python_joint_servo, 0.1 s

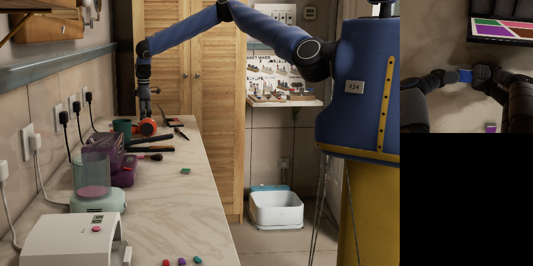R joints 39 121 -81 80 -56 29 8, 122 -1091 8, 1 -1 -100, 61 79 0, 22, tips 0 -24 158, 15 21 160, -15 20 160. Torso joints 591. Base. Camera 1595 424 441, -76 -60 -23, -62 79 0
arm.servo_j([0.675, 2.119, -1.406, 1.391, -0.980, 0.513, 0.137])
arm.gripper.move(0.022)
arm.move_thumb(0.000, -0.024, 0.158)
arm.move_index(0.015, 0.021, 0.160)
arm.move_middle(-0.015, 0.020, 0.160)
torso.move(0.591)
base.move(0.000, 0.000, 0.000)

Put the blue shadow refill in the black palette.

arm.servo_j([0.673, 2.121, -1.402, 1.392, -0.982, 0.515, 0.136])
arm.gripper.move(0.006)
arm.move_thumb(0.000, -0.021, 0.158)
arm.move_index(0.015, 0.018, 0.159)
arm.move_middle(-0.015, 0.017, 0.159)
